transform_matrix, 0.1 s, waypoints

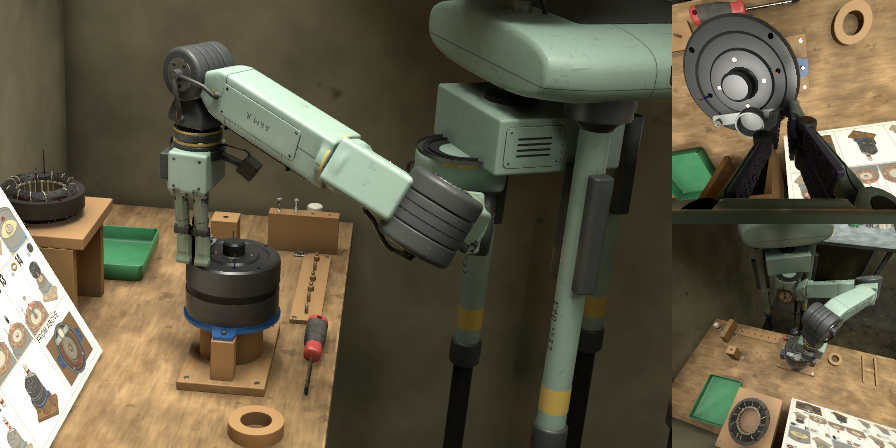R 618 13 182, 0 0 -100, 54 84 0, 8. Base. Camera 954 1372 768, -34 -87 -36, -94 34 6
matrix: -0.839 0.544 0.002 0.618 0.544 0.839 0.002 0.013 -0.001 0.003 -1.000 0.182; gripper: 0.008
base: 0.000 0.000 0.000

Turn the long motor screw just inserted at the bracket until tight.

matrix: -0.838 0.546 0.002 0.618 0.546 0.838 0.002 0.013 -0.001 0.002 -1.000 0.181; gripper: 0.005
